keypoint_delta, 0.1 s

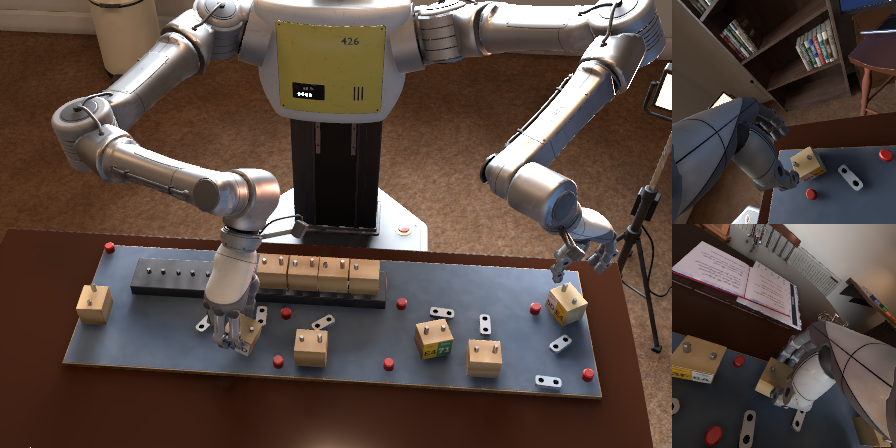R -151 1044 757, 1 100 0, -36 0 -93, 39, tips 14 22 134, 26 77 136, 7 77 135, -11 43 70. L 413 989 838, 0 100 0, -91 0 -42, 60, tips 12 -13 134, 25 -89 135, 7 -89 135, -11 -44 71. Base. Camera 1116, 0 72 69, 100 -1 0

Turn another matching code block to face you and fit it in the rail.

R500488515505499478492499521t505544483i497476492m499480492r500500497 L500500500504500502496500498t500500500i500500500m500500500r500500500 B500500500
